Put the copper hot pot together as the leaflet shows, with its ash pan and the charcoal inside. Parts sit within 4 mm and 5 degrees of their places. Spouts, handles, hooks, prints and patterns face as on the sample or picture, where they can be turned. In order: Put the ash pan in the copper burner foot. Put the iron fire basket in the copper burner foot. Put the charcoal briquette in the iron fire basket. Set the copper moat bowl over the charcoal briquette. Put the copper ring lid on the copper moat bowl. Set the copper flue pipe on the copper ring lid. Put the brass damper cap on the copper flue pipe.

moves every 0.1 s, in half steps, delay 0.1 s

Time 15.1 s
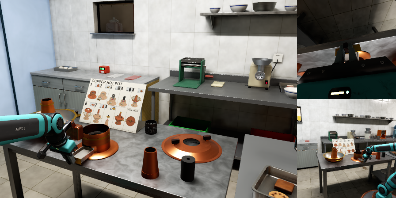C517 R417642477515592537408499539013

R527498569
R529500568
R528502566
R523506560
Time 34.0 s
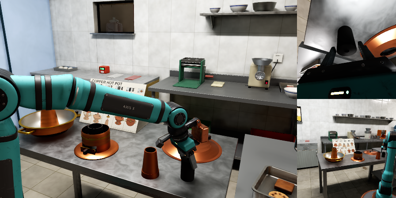C517 R542632458532594515456500590056

R498498499500500500490
R498498499500500500490
R498498499500500500490
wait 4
R498478499
R495458502500498500500
R486430511501496498500
R472410524501492498500
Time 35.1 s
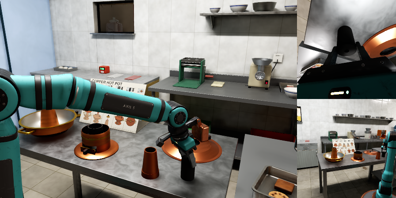C517 R542629458531594515456500590056

R452400548501486498500
R434398568500480500500
R416406585500476500500
R408414593500474500500
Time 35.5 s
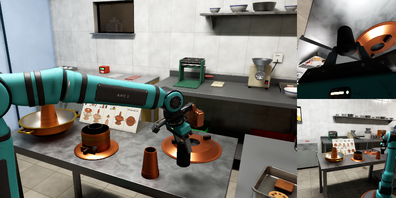C517 R534614466531593518449501586056

R395426595500472500500
R386440592500470500500
R375452588502468501500
R368460582502466501500
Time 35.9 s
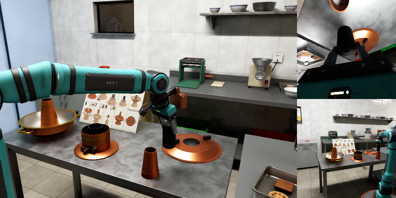C517 R519603480528593522437501577056

R361468576502464501500
R358474570501464501500
R355476566501464501500
R354478564501466502500
